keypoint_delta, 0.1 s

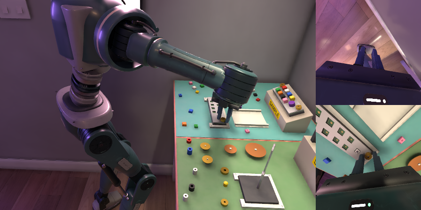R 275 614 791, 0 100 0, 81 0 -59, 26. L -422 1051 1098, -1 100 -3, 84 3 55, 21. Base. Camera 1454, 1 57 82, 100 -1 0

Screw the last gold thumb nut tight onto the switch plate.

R500500500492500480508500520 L500500500 B500500500
